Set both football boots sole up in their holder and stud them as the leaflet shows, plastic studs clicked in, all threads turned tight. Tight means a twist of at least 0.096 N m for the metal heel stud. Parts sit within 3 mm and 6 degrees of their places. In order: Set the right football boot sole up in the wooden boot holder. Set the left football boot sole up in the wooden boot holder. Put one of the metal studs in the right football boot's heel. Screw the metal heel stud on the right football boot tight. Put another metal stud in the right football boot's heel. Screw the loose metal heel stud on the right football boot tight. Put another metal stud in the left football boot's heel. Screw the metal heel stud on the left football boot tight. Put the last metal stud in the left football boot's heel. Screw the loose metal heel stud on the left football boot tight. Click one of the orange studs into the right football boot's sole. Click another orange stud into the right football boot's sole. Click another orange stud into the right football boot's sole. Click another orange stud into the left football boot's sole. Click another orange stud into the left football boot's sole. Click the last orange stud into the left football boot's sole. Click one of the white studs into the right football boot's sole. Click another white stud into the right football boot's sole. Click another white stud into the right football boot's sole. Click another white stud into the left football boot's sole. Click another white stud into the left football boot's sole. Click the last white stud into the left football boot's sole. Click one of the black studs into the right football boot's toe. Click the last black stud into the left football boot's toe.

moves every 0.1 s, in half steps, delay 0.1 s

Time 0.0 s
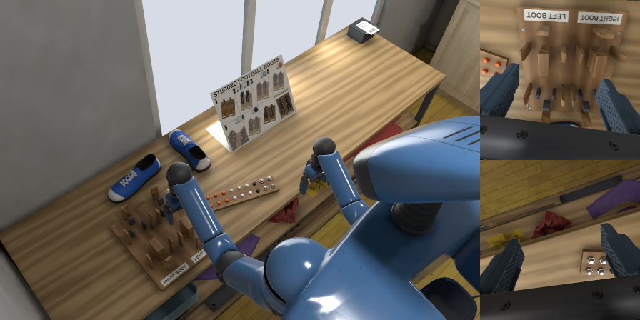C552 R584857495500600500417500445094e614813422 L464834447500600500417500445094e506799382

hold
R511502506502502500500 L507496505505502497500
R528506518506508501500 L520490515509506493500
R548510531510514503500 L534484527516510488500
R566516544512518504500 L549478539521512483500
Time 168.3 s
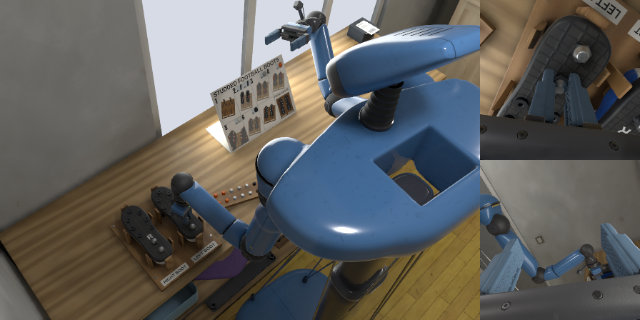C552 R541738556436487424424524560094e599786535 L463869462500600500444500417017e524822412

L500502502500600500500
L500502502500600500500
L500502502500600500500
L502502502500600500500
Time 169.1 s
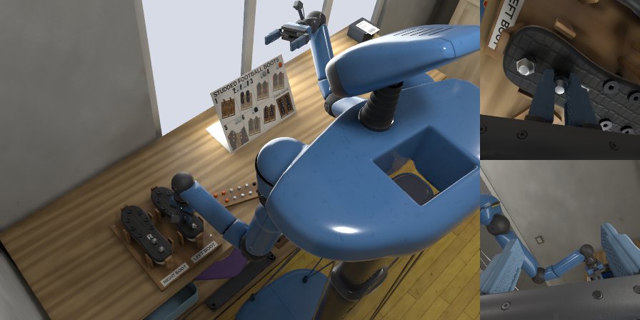C552 R541738556436487424424524560094e599786535 L463869463500600500415500553017e524822412

L502500500500600500500
L502500500500600500500
L502500498500600500500
L502500498500592498510
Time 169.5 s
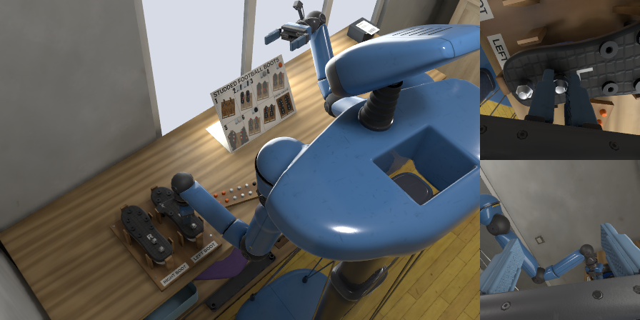C552 R541738556436487424424524560094e599786535 L463869463499600500476500597017e524822412

L502500498500556498509
L502500498500520500500
hold
hold
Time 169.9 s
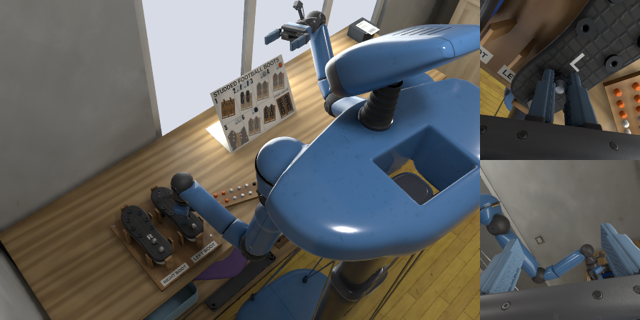C552 R541738556436487424424524560094e599786535 L463869463500600500521500598017e524822412

hold
hold
hold
L500500500502492500500
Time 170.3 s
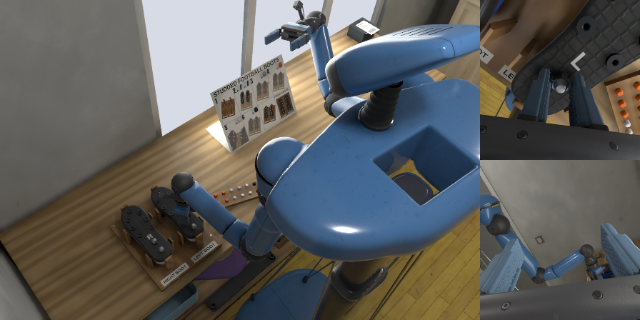C552 R541738556436487424424524560094e599786535 L463869463500600500521500598026e524822412

L498500500500454500500
L498500500500414500500
L500498500500398500500
L502498498500396500500
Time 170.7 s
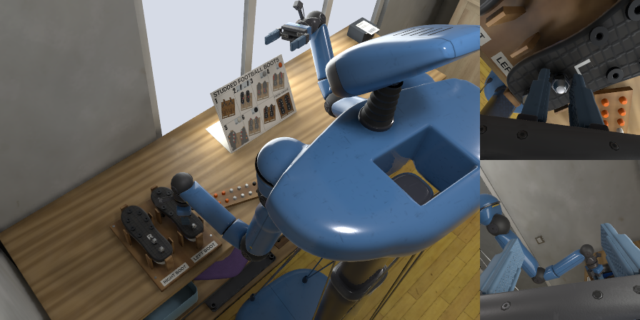C552 R541738556436487424424524560094e599786535 L463869463500600500487500599026e524822412

L500500500500396500500
L500500500500396500500
L500500500500396500500
L500500500500396500500
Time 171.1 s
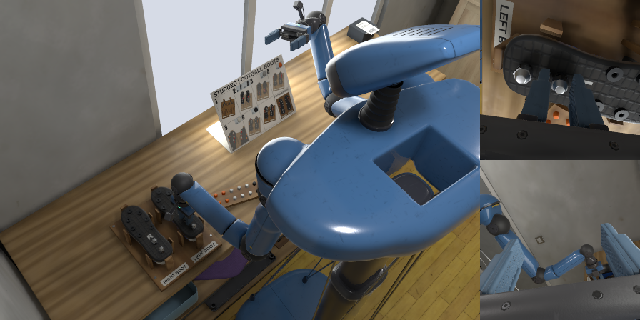C552 R541738556436487424424524560094e599786535 L463869463500600500419500559026e524822412

L500500500500396500500
L500498500500396500500
L500498498500396500500
L500500498500394500500
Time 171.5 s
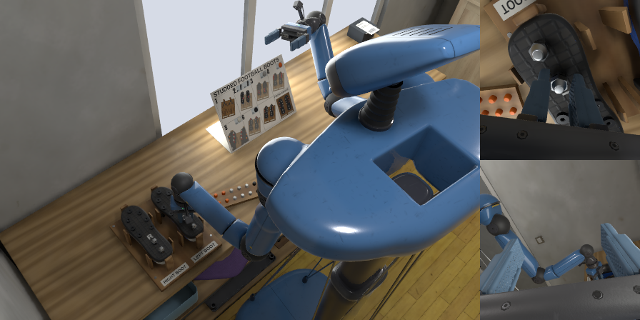C552 R541738556436487424424524560094e599786535 L463869463500600500401500483026e524822412

L500500500500396500500
L500500500500396500500
L500500500500396500500
L502500500500396500500
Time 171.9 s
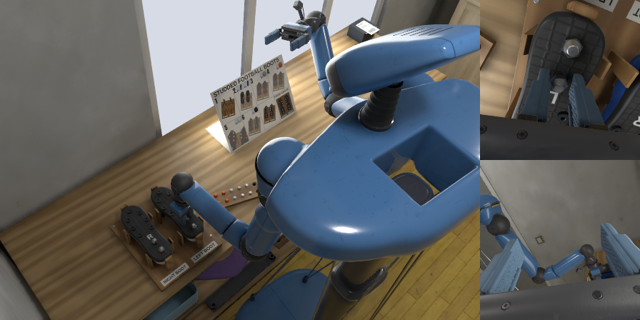C552 R541738556436487424424524560094e599786535 L463869463500600500444500417026e524822412

L502498500500394500500
L500498498500394500500
L500500500500396500500
L500500500500396500500
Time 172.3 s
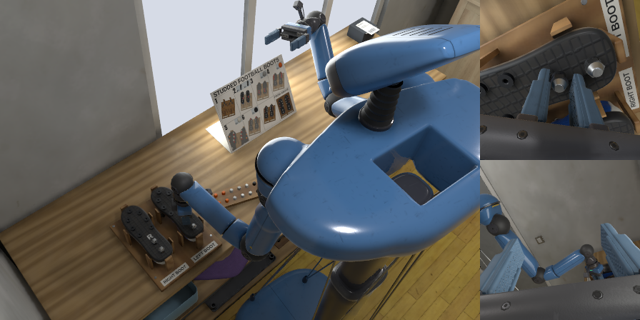C552 R541738556436487424424524560094e599786535 L463869462500600500521500402026e524822412

L500500500500396500500
L500500500502396500500
L500500500502396500500
L500498498500396500500
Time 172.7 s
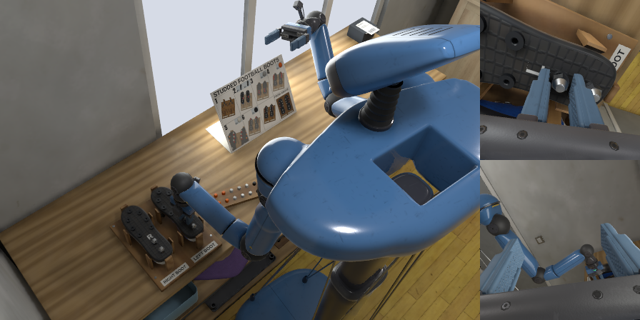C552 R541738556436487424424524560094e599786535 L463869463500600500585500447026e524822412

L500498500500396500500
L500500500500402500500
L500500500500440500500
L500500500500480500500
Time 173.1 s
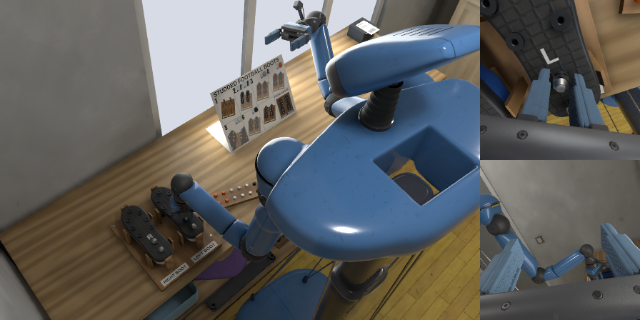C552 R541738556436487424424524560094e599786535 L463869463500600501597500523026e524822412

hold
L500498500500500500486
hold
hold
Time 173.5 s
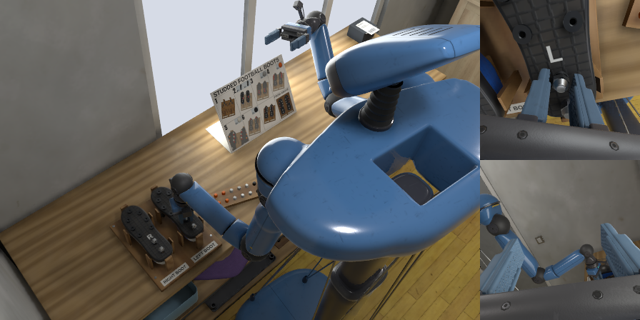C552 R541738556436487424424524560094e599786535 L463869463500600501595500532026e524822412

hold
hold
hold
L500500500500508500500
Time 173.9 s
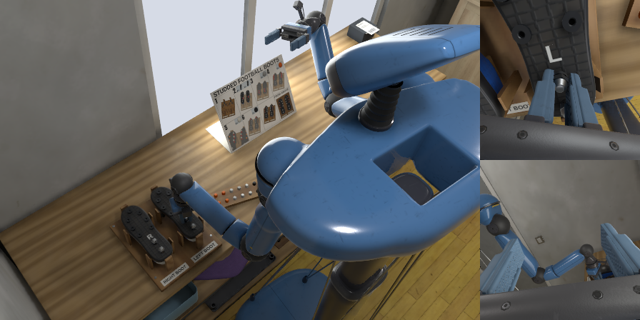C552 R541738556436487424424524560094e599786535 L463869463500600501595500531018e524822412

L500500500500546500500
L500500500500584500500
L500500500500600500500
L500500498500604500500
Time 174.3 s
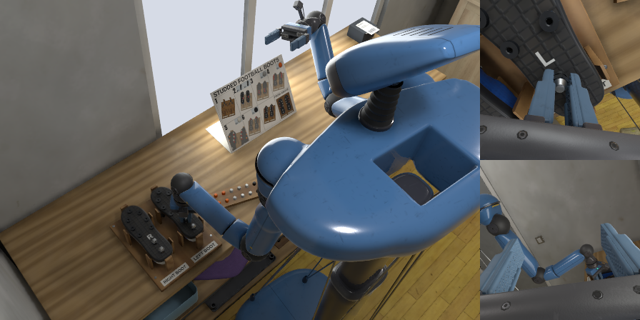C552 R541738556436487424424524560094e599786535 L463869463500600500599500488018e524822412

L500500498500604500500
L500500500500604500500
L500500500500606500500
L500500500500606500500
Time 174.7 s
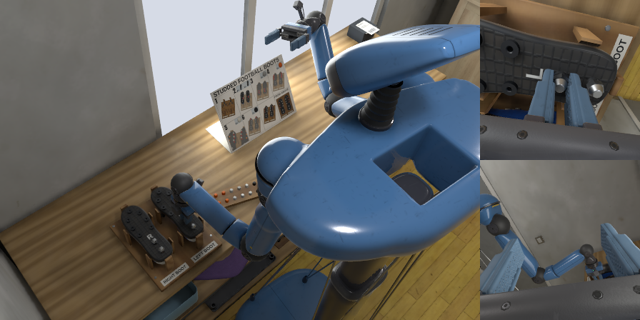C552 R541738556436487424424524560094e599786535 L463869463500600500560500420018e524822412

L500500498500604500500
L500500498500604500500
L500500498498604500500
L500500498498604500500
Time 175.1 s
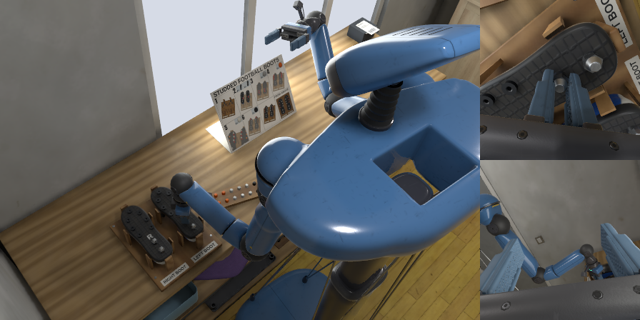C552 R541738556436487424424524560094e599786535 L463869463500600500484500401018e524822412

L500500498500604500500
L500500498500604500500
L500500498500606500500
L500500498500606500500
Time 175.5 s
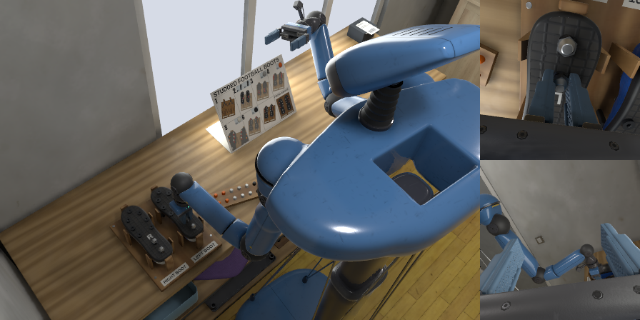C552 R541738556436487424424524560094e599786535 L463869463500600500418500443018e524822412

L500500498500604500500
L500500498500604502500
L500500498500604502500
L500500498500604500500
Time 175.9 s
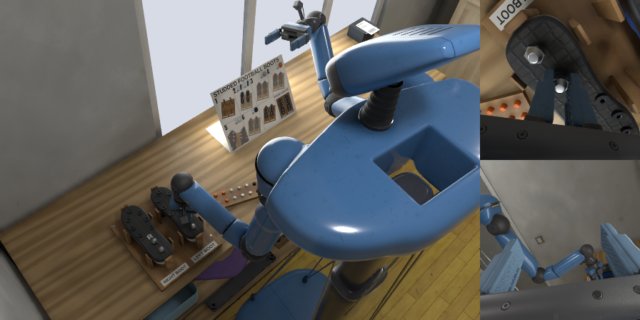C552 R541738556436487424424524560094e599786535 L463869463500600500402500520018e524822412

L500500498500604500500
L500500498500604500500
L500498500500606500500
L500498500500606500500
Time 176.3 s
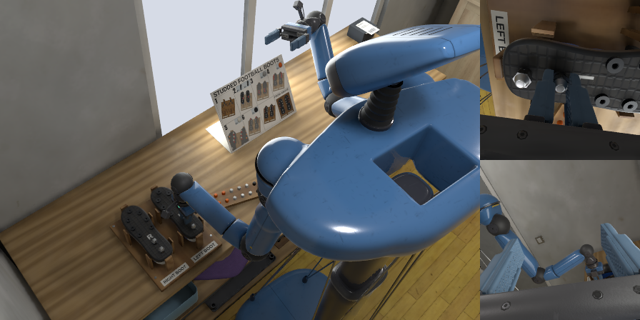C552 R541738556436487424424524560094e599786535 L463869463500600500446500584018e524822412

L500498500500604500500
L500498500500596500500
L500498500500560500500
L500498500500520500500
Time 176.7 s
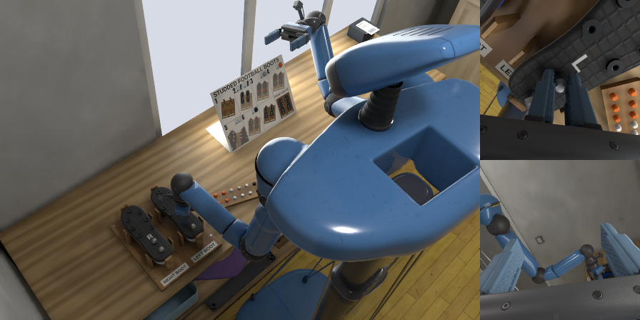C552 R541738556436487424424524560094e599786535 L463869463500600500516500599018e524822412

hold
hold
L500500500502500500500
L500500500502500500510
L500498500500500500509
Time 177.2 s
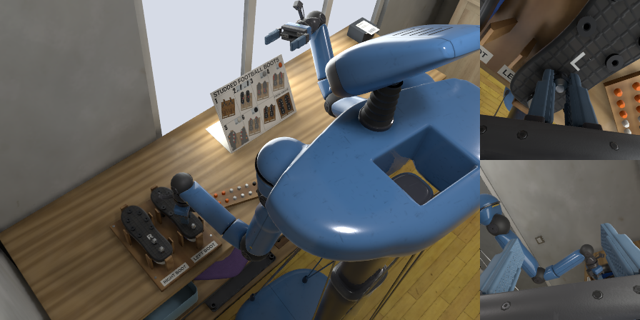C552 R541738556436487424424524560094e599786535 L463869463500600500520500598018e524822412

hold
hold
L502500498500494500500
L502500498500456500500
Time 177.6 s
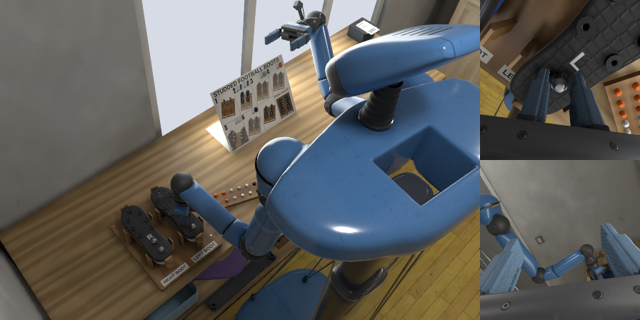C552 R541738556436487424424524560094e599786535 L463869463500600500520500598027e524822412

L500500500500416500500
L500500500500398500500
L500500500500396500500
L500500500500396500500
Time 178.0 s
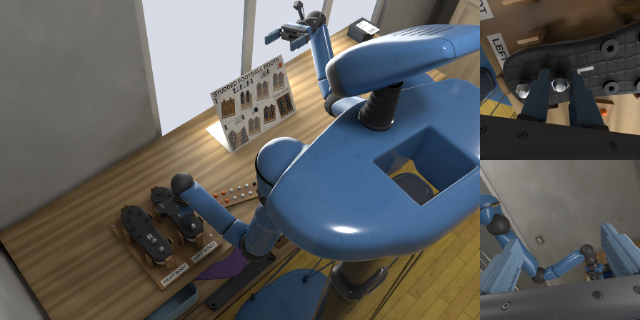C552 R541738556436487424424524560094e599786535 L463869463500600500458500591027e524822412

L500498500500396500500
L500498498500396500500
L500500498500394500500
L500500500498394500500
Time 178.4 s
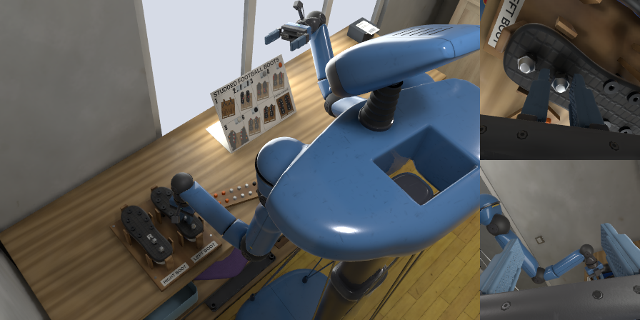C552 R541738556436487424424524560094e599786535 L463869462500600500406500533027e524822412

L500500500498396500500
L500500500500396500500
L500500498500396500500
L500498500500396500500
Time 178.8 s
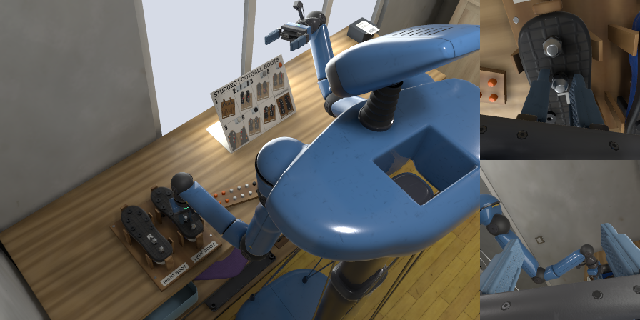C552 R541738556436487424424524560094e599786535 L463869463500600500411500454027e524822412

L500498500500396500500
L502500500500396500500
L502500500500396500500
L500500500500394500500
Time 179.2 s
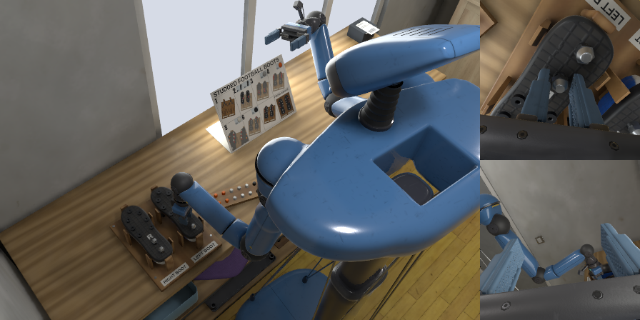C552 R541738556436487424424524560094e599786535 L463869463500600500471500404027e524822412

L500500500500394500500
L500500498500396500500
L500498498500396500500
L500498500500396500500
